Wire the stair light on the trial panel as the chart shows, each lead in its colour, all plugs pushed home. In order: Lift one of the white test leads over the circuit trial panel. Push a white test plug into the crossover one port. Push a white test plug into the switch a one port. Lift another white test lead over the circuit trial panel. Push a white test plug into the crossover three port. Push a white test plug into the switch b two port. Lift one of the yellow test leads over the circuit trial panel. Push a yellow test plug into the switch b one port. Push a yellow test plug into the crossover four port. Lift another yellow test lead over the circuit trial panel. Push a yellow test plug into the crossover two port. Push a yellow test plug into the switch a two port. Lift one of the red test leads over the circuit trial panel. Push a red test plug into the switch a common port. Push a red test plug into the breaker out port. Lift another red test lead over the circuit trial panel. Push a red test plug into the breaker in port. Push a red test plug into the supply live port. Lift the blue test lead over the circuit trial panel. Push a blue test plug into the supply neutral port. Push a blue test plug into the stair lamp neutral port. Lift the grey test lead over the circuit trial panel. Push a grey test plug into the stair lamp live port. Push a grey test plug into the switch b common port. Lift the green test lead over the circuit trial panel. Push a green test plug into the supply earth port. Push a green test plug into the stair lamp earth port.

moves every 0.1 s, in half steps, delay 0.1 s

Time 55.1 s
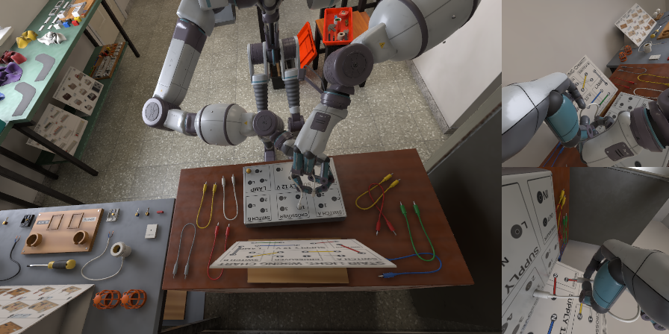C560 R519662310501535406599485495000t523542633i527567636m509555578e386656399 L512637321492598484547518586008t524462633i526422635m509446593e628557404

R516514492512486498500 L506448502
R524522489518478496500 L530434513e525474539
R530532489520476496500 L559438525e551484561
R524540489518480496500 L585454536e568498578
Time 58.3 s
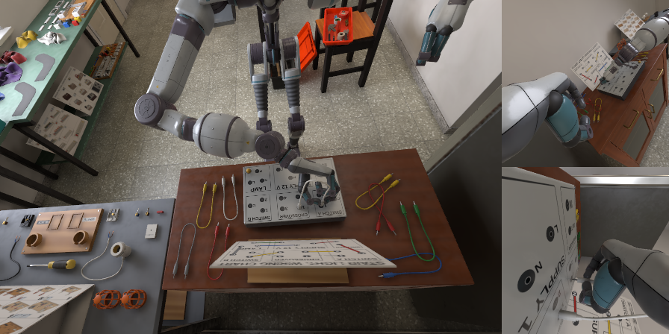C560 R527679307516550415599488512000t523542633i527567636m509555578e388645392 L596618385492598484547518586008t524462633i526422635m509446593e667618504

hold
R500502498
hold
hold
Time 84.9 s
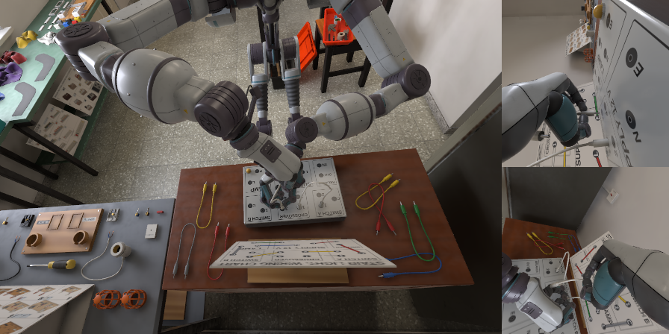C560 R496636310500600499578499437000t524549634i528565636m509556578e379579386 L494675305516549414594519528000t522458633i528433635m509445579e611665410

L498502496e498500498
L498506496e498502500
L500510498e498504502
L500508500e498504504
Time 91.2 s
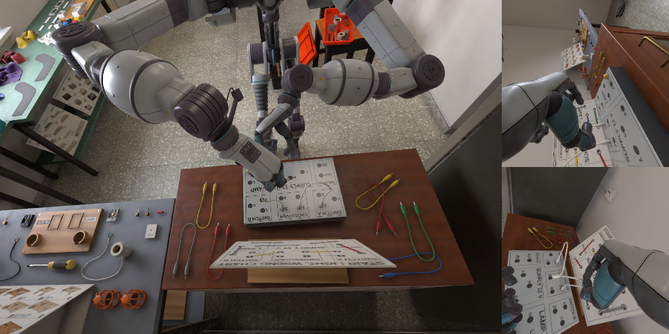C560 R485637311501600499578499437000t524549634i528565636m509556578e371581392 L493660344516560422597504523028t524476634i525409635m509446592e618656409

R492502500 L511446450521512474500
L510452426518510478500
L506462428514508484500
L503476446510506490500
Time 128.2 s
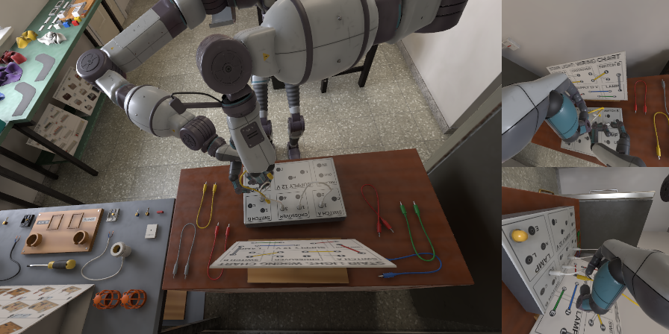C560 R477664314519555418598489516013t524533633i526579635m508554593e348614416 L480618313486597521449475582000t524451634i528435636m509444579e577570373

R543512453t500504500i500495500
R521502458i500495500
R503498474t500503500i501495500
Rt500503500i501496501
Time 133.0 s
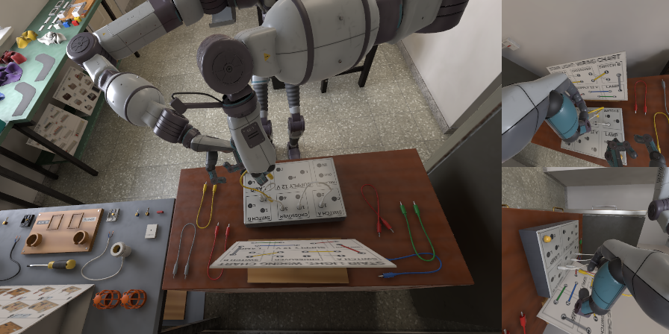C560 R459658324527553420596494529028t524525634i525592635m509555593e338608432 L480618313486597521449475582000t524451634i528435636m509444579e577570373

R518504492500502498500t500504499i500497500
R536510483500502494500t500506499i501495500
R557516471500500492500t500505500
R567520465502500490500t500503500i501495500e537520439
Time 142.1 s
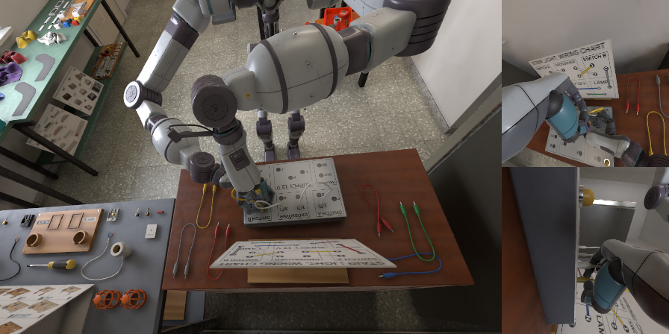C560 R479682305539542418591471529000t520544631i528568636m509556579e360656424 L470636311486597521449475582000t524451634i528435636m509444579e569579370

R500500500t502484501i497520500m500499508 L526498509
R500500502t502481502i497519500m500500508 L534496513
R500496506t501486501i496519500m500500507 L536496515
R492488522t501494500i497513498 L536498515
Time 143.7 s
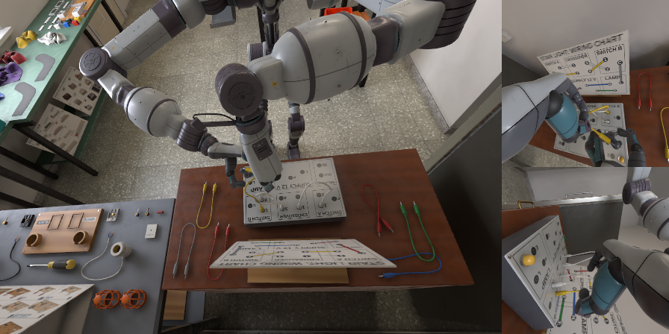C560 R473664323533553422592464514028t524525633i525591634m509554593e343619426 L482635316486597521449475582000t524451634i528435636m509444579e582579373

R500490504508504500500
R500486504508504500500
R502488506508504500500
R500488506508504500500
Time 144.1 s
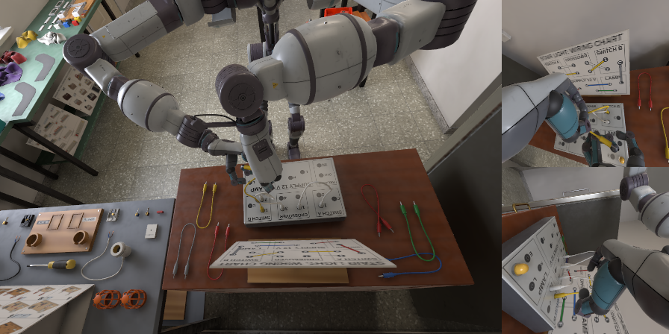C560 R473662324531557423593463510028t524525633i525591634m509554593e343604421 L482635315486597521449475582000t524451634i528435636m509444579e582579373

R500490506508504500500
R502488504506504500500
R504488504506504500500
R510486514510506500500e512444486
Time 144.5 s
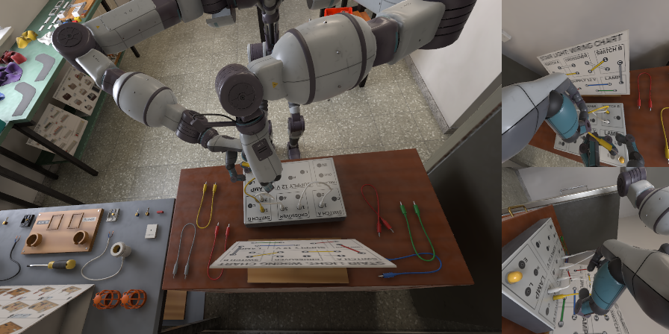C560 R473660325529560425593463505028t524525633i525591634m509554593e344593419 L482635315486597521449475582000t524451634i528435636m509444579e582579373

R516480522512508502500e520422480
R519478526512508504500e527412477
R519480526512508504500e530414479 Le500502500
R513478532508508506500e526416489
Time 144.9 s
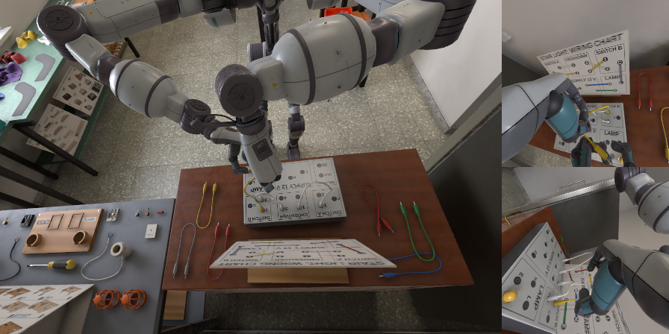C560 R476656329524566429593463498028t524525633i525591634m509554593e348580416 L482635315486597521449475582000t524451634i528435636m509444579e582579373

R499478546496504514500e518420504
R487478552486498520500e506430520
R483482542484494518500e493460526
R485494524488496512500e492488518
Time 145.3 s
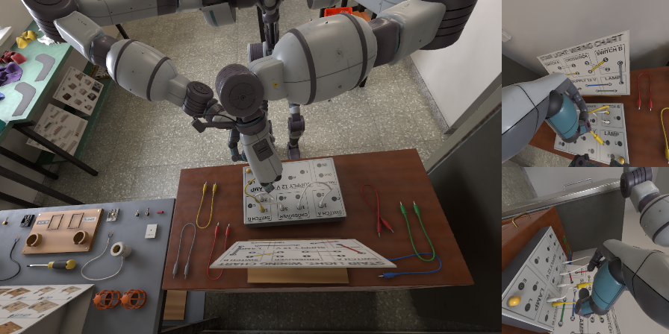C560 R475651338517564425596472498028t524525633i525591634m509554593e351565417 L482635315486597521449475582000t524451634i528435636m509444579e582579373

R492498508
hold
hold
hold
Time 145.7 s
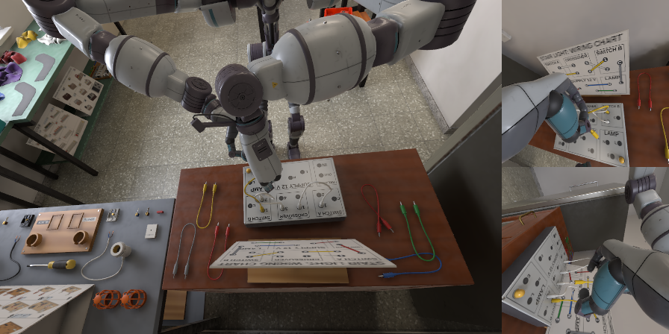C560 R474651340516562423597475500028t524525633i525591634m509554593e349564419 L482635315486597521449475582000t524451634i528435636m509444579e582579373

hold
hold
R500498500 L502498502
L502498502
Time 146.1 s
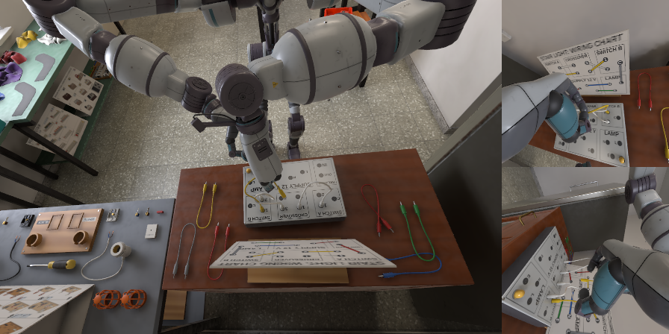C560 R474651340516562423597476500028t524525633i525591634m509554593e350563419 L482635316486597521449475582000t524451634i528435636m509444579e582579373

hold
hold
R500500502
hold
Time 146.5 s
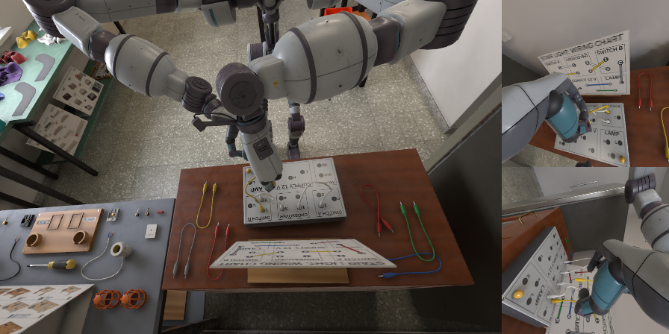C560 R474650340516562423597476500028t524525633i525591634m509554593e350563419 L483635316486597521449475582000t524451634i528435636m509444579e582579373

hold
hold
hold
hold
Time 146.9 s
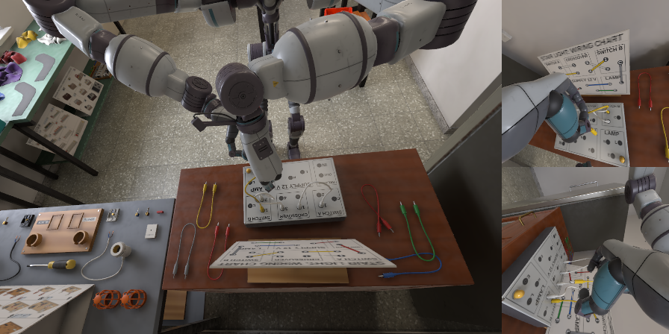C560 R474650340516562423597476500028t524525633i525591634m509554593e350563419 L483635316486597521449475582000t524451634i528435636m509444579e582579373

hold
hold
hold
hold
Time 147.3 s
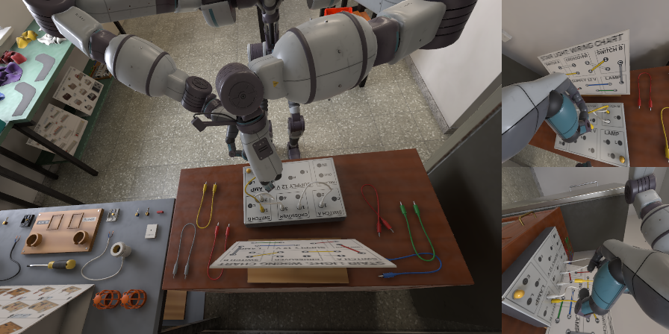C560 R474650340516562423597475500028t524525633i525591634m509554593e350563419 L483635316486597521449475582000t524451634i528435636m509444579e582579373

hold
hold
hold
hold
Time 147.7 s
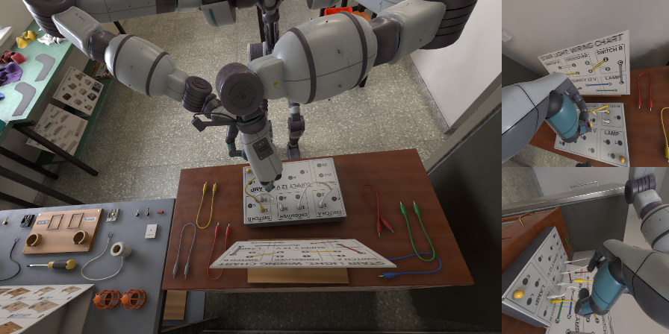C560 R474650340516562423597476500028t524525633i525591634m509554593e350563419 L483635316486597521449475582000t524451634i528435636m509444579e582579373

hold
hold
hold
hold
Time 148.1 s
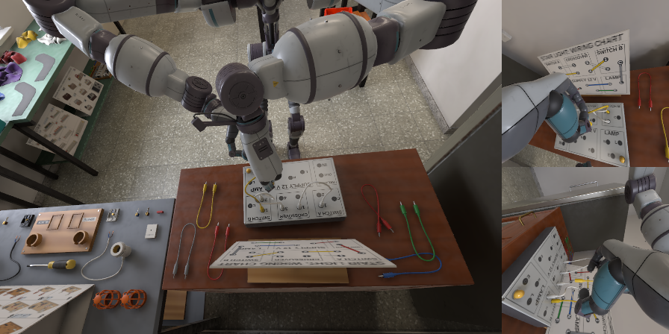C560 R474650340516562423597475500028t524525633i525591634m509554593e350563419 L483635316486597521449475582000t524451634i528435636m509444579e582579373

hold
hold
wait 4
R514508482498498506500t500502500i500497501
R531516465496498512500t500504500i500496501
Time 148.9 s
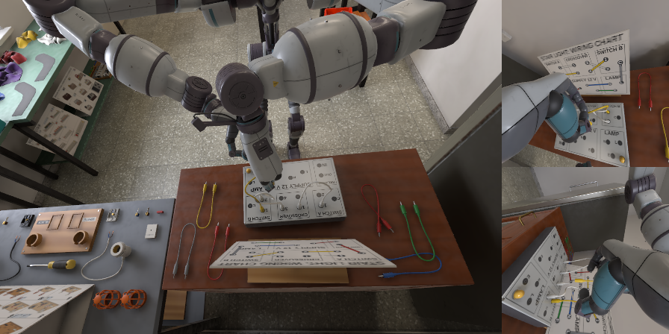C560 R474651340516562423597476500028t524525633i525591634m509554593e350563419 L483635316486597521449475582000t524451634i528435636m509444579e582579373

R547524447494500516500t500505500i500495500
R555528437494500520500t500504500i500495500
R556528429492500520500t500503500i501495500e608462412
R550524429492500518500t500502500i501495500e598474426
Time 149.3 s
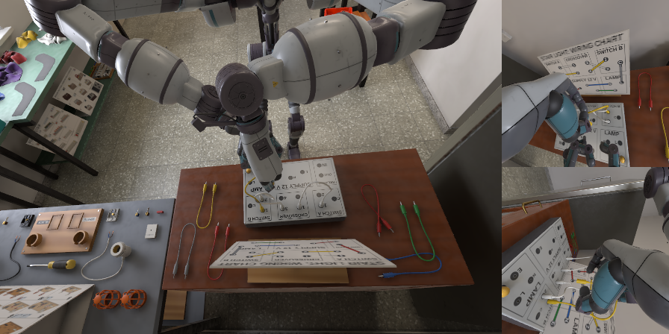C560 R483655328509560420599488502019t524530633i525585635m509554593e365556404 L483635316486597521449475582000t524451634i528435636m509444579e582579373

R529518441496500510500t500502500i501495500
R511508456t500503500i501495500
R501500476t500503500i500495500
R498498492t500504500i500495500
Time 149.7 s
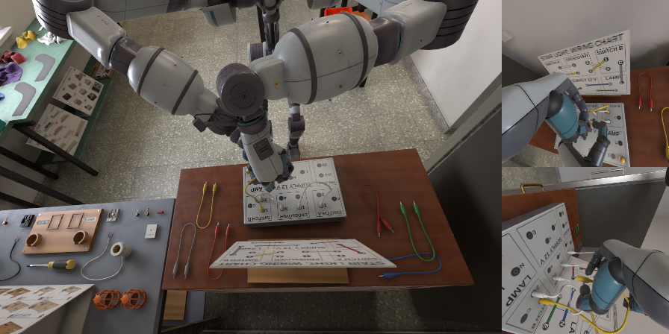C560 R489659317505558419600494502013t524533633i527579635m509554593e379553394 L483635316486597521449475582000t524451634i528435636m509444579e582579373

R500500500t500504500i500495500
Rt500504500i501495500
R500500500500500502500t500503500i501495500
Rt500503500i501495500
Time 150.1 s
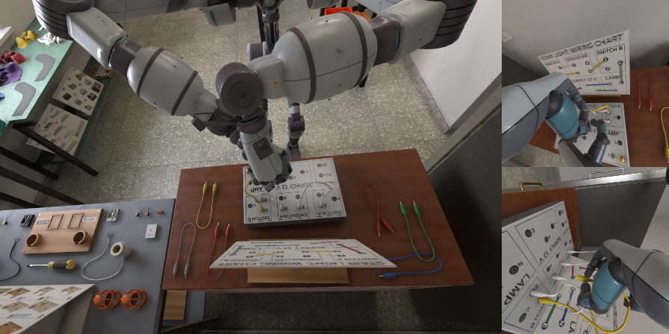C560 R489658317506558419600494502005t525538633i527572635m509554593e379554393 L483635316486597521449475582000t524451634i528435636m509444579e582579373

R500500500t499504500i500495500
Rt499505500i500495500
Rt500503498i500498498m500500499
Rt502509496i502492495m500500497
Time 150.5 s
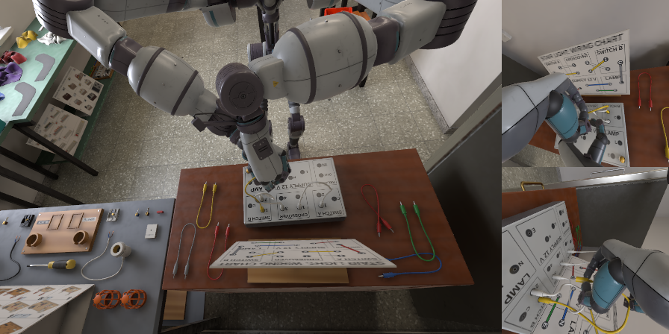C560 R489659317505558419600495502001t523540634i527568636m509554593e380553393 L483635316486597521449475582000t524451634i528435636m509444579e582579373

Rt503514492i503487491m500499496
Rt502515493i503486492m500500496
Rt502516493i502485492m500500496
Rm500500496
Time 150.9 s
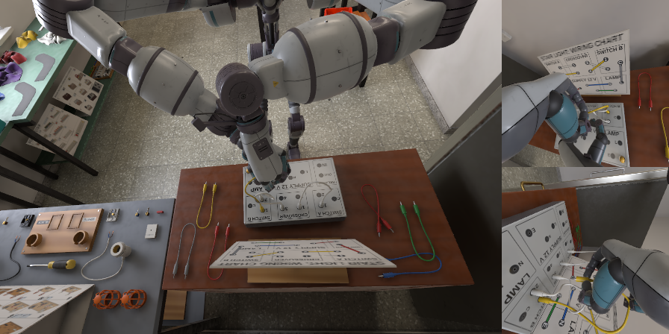C560 R489658317505558419600495502000t524542632i528567634m509554588e380553393 L483635316486597521449475582000t524451634i528435636m509444579e582579373

Rm500500496
Rm500500496
hold
Rm500500496
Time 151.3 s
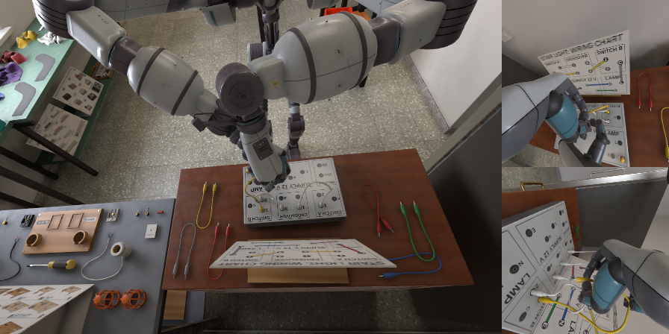C560 R489658317505558419600495502000t523542632i528567635m509554583e380553393 L483635316486597521449475582000t524451634i528435636m509444579e582579373

hold
hold
Rm500502498
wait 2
Lt502484490i503514490m500500501
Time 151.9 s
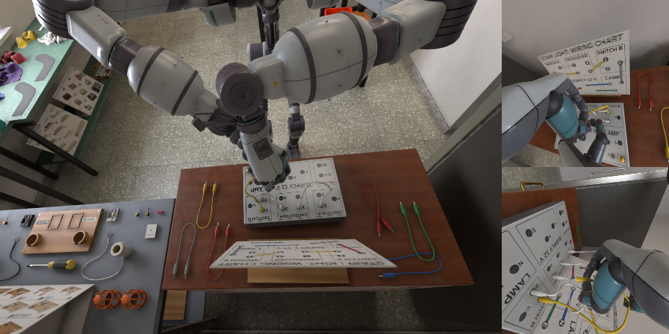C560 R489658317505558419600495502000t523542632i528567635m509556579e380553393 L483635316486597521449475582000t524451634i528435636m509444579e582579373

R502502498 Lt501495494i501503495m500501506
Lt500507498i499491498m500501511
Lt500511500i498487500m499499509
L500500500t500512501i498487501m500500504
Lt500506501i499494501m500500503
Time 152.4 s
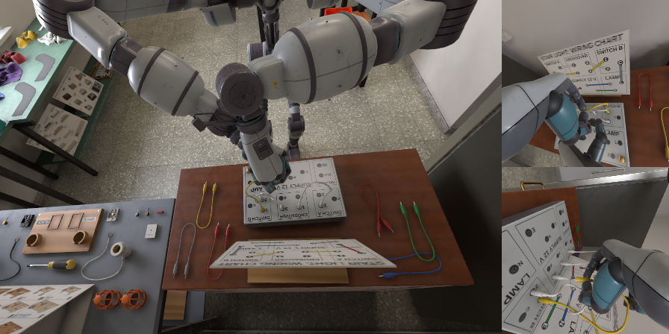C560 R489659317505558419600495502000t523542632i528567635m509556579e380553393 L483635316486597521449475582000t524456632i527427634m509445588e582579373

Lm500500502
Lm500500503
hold
L500502500
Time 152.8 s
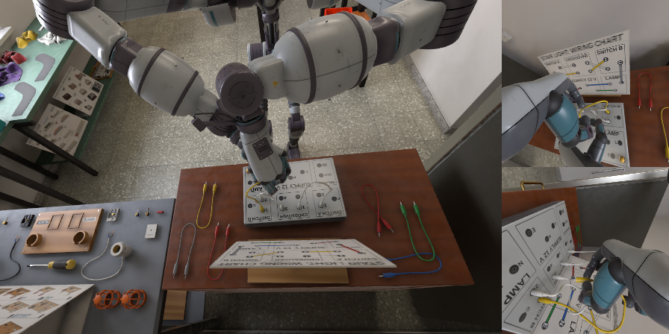C560 R489659317505558419600495502000t523542632i528567635m509556579e380553393 L483635316486597521449475582008t524462633i526421635m509445592e582579373

R504508500496500496500 L500490500
R512520496492500490500 L500468500
R518536492488500484500t504516493 L510448500
R524550491482500480500 L528438499e522464512
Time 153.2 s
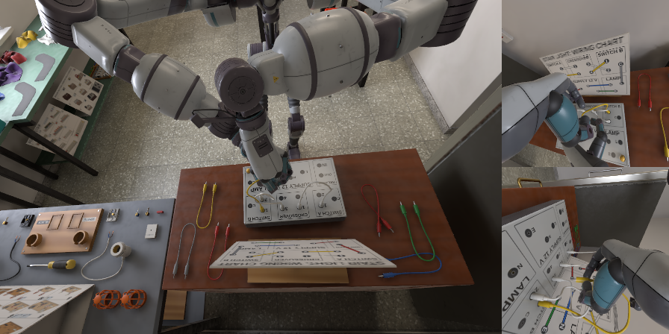C560 R491661316507555417599490503000t523542632i528567635m509556579e378558392 L483631316486597521449475582008t524462633i526421635m509445592e582578373

R522558492484500480500 L554448499
R518556496488500486500 L574464502
R510544498e492570494 L588480504
R506534500e492552500 L592484504e573494528
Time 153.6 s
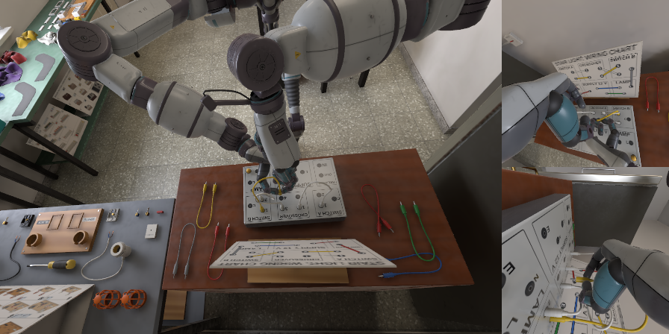C560 R495672314513547412598479503000t523542633i528567635m509556579e375580388 L494621316486597521449475582008t524462633i526421635m509445592e590573377

R500522500t503517493i503484491e490538504 L580486504
R498508500e496514502 L556486501
Re500506500 L532494501
L514498500
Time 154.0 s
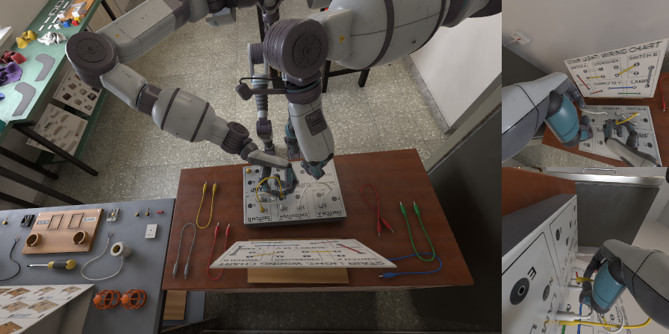C560 R495676314513546412598479503000t523542633i527567636m509556579e374587388 L509619317486597521449475582008t524462633i526421635m509445592e603572382

hold
hold
hold
R500502502 L500500500
R498504502
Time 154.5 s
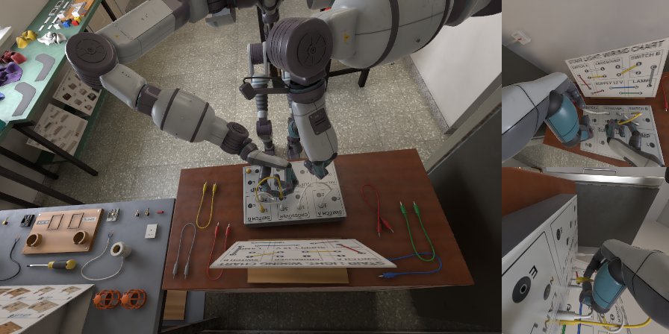C560 R495676314513546412598479504000t523542633i527567636m509556579e373588388 L510619317486597521449475582008t524462633i526421635m509445592e605572383

R498506500
R500508500
R500510500
R500510500
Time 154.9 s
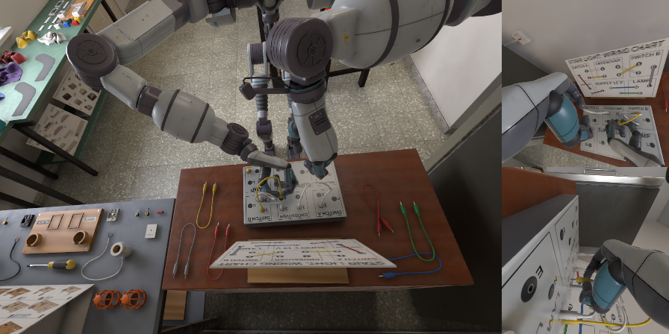C560 R495677314513546412598479504000t523542633i527567636m509556579e373588388 L510619317486597521449475582008t524462633i526421635m509445592e605572383

R500506500
hold
hold
hold
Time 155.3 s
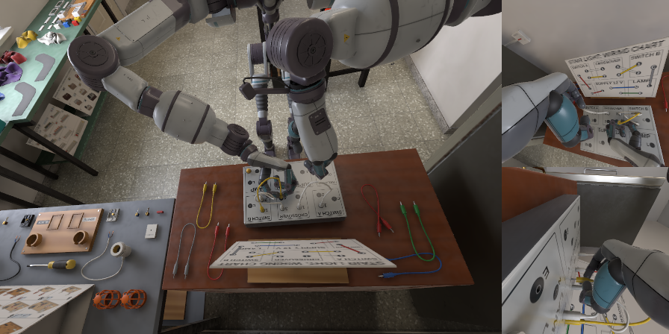C560 R495678314513546412598479504000t523542633i527567636m509556579e374589388 L510619317486597521449475582008t524462633i526421635m509445592e605572383

hold
R500502500
R500506502
hold
R500506500
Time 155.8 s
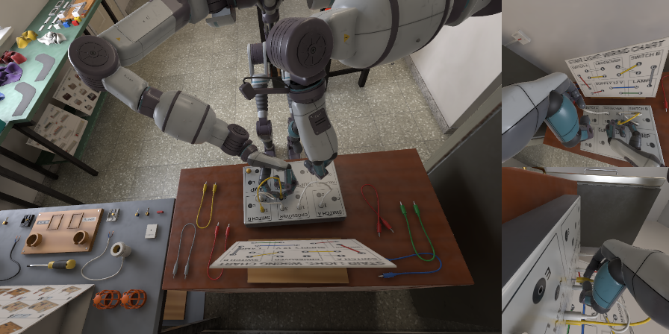C560 R495679315513546412598479504000t522543633i527567636m509556579e374590388 L510619317486597521449475582008t524462633i526421635m509445592e605572383

hold
hold
hold
R500496500
R500490500
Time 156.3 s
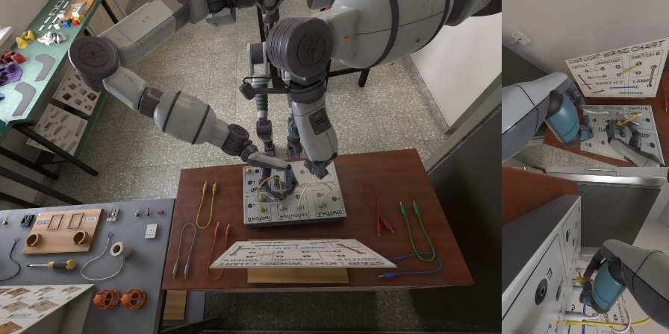C560 R495679315513546412598479504000t522543633i527567636m509556579e374590388 L510619317486597521449475582008t524462633i526421635m509445592e605572383

R500488500
R502492500
R502494498
R502494494
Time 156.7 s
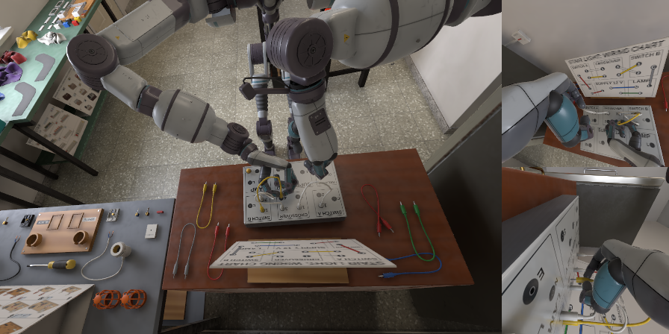C560 R495677315513546412598479504000t523542633i527567636m509556579e373589388 L510619317486597521449475582008t524462633i526421635m509445592e605572383

R502500496
R500506498
R500510500
R500508500
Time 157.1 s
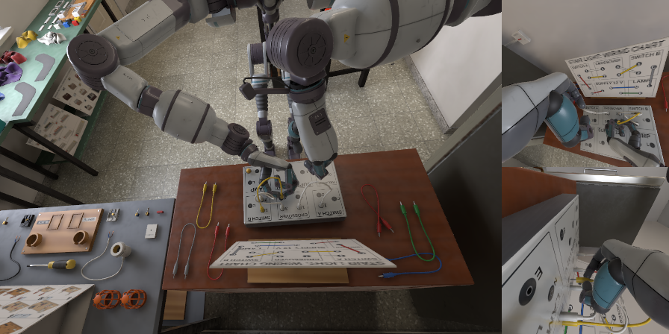C560 R495677314513546412598479504000t523542633i527567636m509556579e374589388 L510619317486597521449475582008t524462633i526421635m509445592e605572383

hold
R500504500
hold
hold
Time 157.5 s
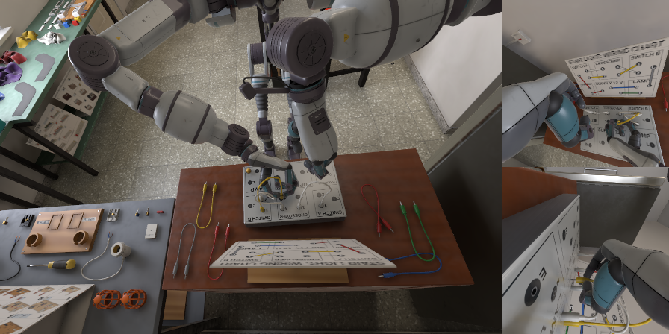C560 R495678314513546412598479504000t522543633i527567636m509556579e374589388 L510619317486597521449475582008t524462633i526421635m509445592e605572383

R500496500
R500490500
R500488500
R500492502
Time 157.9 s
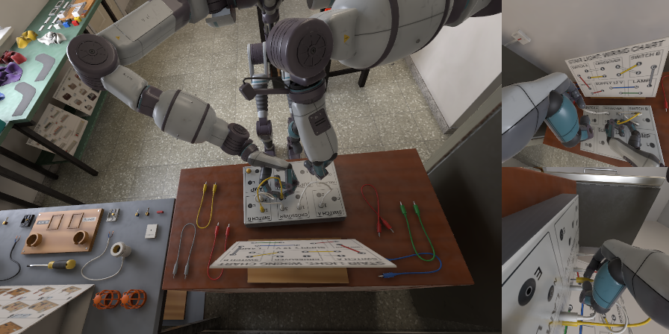C560 R495677314513546412598479504000t522542633i527567636m509556579e374588388 L510619317486597521449475582008t524462633i526421635m509445592e605572383

R498498504
R496500504
R496502504
R496504506
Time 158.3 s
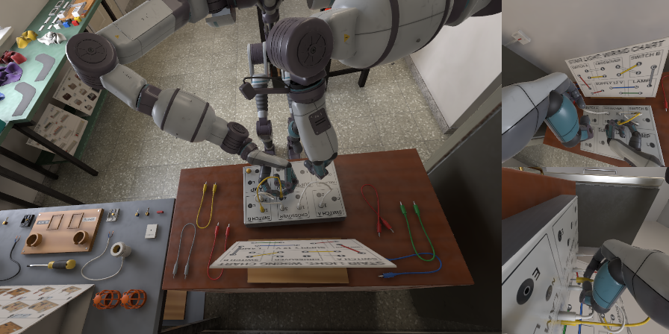C560 R495676315513546412598479504000t522542633i527567636m509556579e373588388 L510619317486597521449475582008t524462633i526421635m509445592e605572383

R498508504
R498510502
R500510500
R500510500
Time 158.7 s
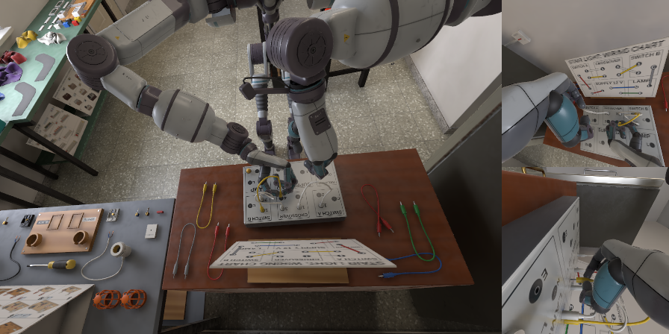C560 R494678316513546412598479504000t522542633i527567636m509556579e373589389 L510619317486597521449475582008t524462633i526421635m509445592e605572383

hold
hold
hold
hold
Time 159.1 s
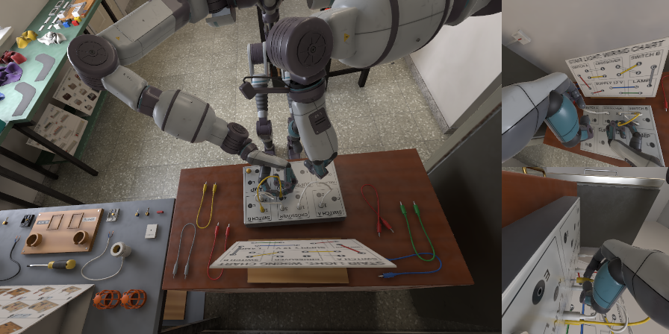C560 R494678316513546412598479504000t522543633i527567636m509556579e373589389 L510619317486597521449475582008t524462633i526421635m509445592e605572383

R500498500
R500490502
R500488500
R500490500
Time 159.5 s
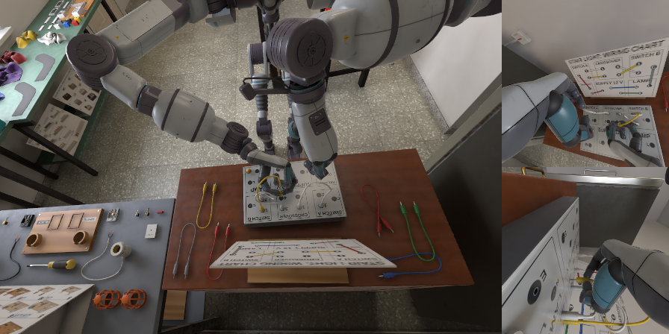C560 R494677316513546412598479504000t522543633i527567636m509556579e373589389 L510619317486597521449475582008t524462633i526421635m509445592e605572383

R502496498
R502502496
R502504494
R500504496
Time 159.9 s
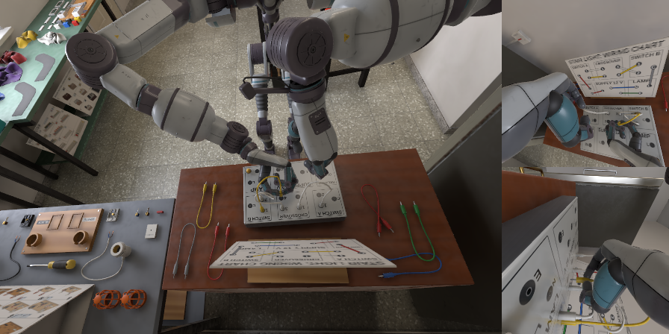C560 R495676315513546412598479504000t522543633i527567636m509556579e373588389 L510619317486597521449475582008t524462633i526421635m509445592e605572383

R500506498
R500508500
R502510500
R502510500
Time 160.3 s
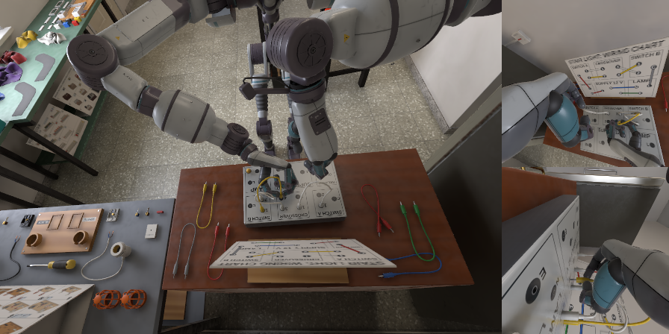C560 R495678315513546412598479504000t522543633i527567636m509556579e373589388 L510619317486597521449475582008t524462633i526421635m509445592e605572383

hold
hold
hold
R500506500
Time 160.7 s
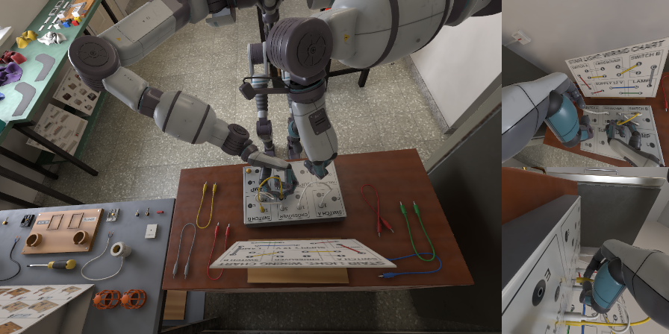C560 R495679315513546412598479504000t522543633i527567636m509556579e374590388 L510619317486597521449475582008t524462633i526421635m509445592e605572383

R500508500
R500510500
hold
R500508498
